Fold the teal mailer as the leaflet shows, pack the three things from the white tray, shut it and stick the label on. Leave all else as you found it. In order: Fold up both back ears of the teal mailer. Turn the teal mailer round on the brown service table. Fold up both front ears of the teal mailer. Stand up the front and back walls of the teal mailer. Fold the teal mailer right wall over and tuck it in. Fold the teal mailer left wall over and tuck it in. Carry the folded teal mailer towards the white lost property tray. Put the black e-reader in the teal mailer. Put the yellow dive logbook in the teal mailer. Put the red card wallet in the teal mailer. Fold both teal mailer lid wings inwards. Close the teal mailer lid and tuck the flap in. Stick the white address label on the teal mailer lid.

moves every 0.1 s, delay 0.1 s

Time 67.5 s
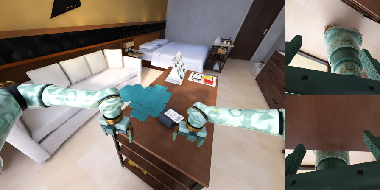C537 R558633323501600499596499472110e604547277 L473611318500600500596500473110e402549312 E517537

hold
B500502500
B500506498
L499500500 B500511497
R499499500 B501517495
B501523494
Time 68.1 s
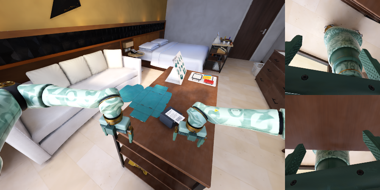C537 R558633323501600499596499472110e603547277 L473611318500600500596500473110e401549313 E517537

B501528492
B501533491
B501538489
B501542488
B501546487
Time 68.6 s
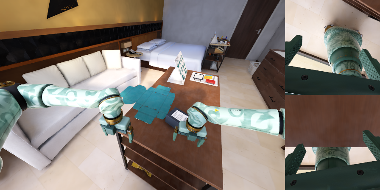C537 R558633323501600499596499472110e603547277 L473611318500600500596500473110e402549312 E517537

B502550486
B502553485
R499500500 B502556485
B502558484
B502559483
